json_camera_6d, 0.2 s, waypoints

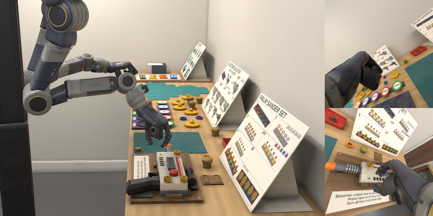R -19 122 1463, -1 96 27, 93 11 -36, 33, tips 15 23 124, 24 71 126, 7 71 125, -10 40 66, -21 39 60. L -127 -123 1888, 64 73 24, -77 62 14, 0, tips 21 -44 80, 17 -48 125, 6 -44 74, -10 -40 66, -22 -39 59. Base. Camera 614, 1 -96 -27
{"right": {"position": [-0.019, 0.122, 1.463], "rotation": [0.373, -0.243, 0.896, 0.928, 0.112, -0.356], "gripper": 0.033, "thumb": [0.015, 0.023, 0.124], "index": [0.024, 0.071, 0.126], "middle": [0.007, 0.071, 0.125], "ring": [-0.010, 0.040, 0.066], "little": [-0.021, 0.039, 0.060]}, "left": {"position": [-0.127, -0.123, 1.888], "rotation": [0.047, 0.275, -0.960, -0.770, 0.622, 0.140], "gripper": 0.000, "thumb": [0.021, -0.044, 0.080], "index": [0.017, -0.048, 0.125], "middle": [0.006, -0.044, 0.074], "ring": [-0.010, -0.040, 0.066], "little": [-0.022, -0.039, 0.059]}, "base": [0.000, 0.000, 0.000]}

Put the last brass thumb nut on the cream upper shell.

{"right": {"position": [-0.038, 0.110, 1.506], "rotation": [0.005, -0.267, 0.964, 1.000, 0.010, -0.002], "gripper": 0.033, "thumb": [0.014, 0.023, 0.124], "index": [0.024, 0.071, 0.126], "middle": [0.006, 0.071, 0.125], "ring": [-0.010, 0.041, 0.066], "little": [-0.021, 0.039, 0.060]}, "left": {"position": [-0.127, -0.123, 1.887], "rotation": [0.047, 0.275, -0.960, -0.770, 0.622, 0.141], "gripper": 0.000, "thumb": [0.021, -0.044, 0.081], "index": [0.017, -0.048, 0.124], "middle": [0.006, -0.044, 0.075], "ring": [-0.010, -0.040, 0.066], "little": [-0.022, -0.039, 0.060]}, "base": [0.000, 0.000, 0.000]}
